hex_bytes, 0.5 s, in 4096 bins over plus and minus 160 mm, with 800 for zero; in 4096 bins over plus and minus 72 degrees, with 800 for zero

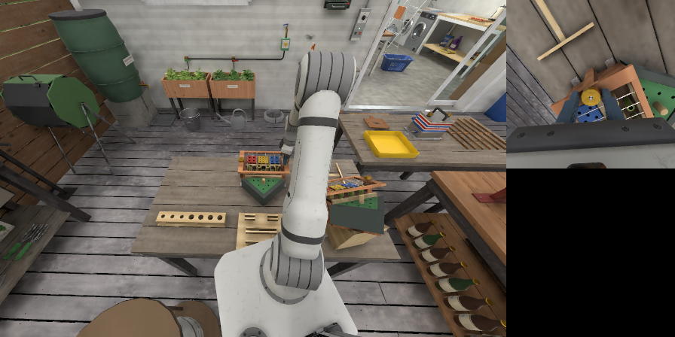R 173 639 602, 1 100 2, -43 2 -90, 37. Base. Head -17 50. Camera 789, 0 76 65, 100 0 0

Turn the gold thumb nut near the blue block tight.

80B8018097FD7FE389A91800800800800800
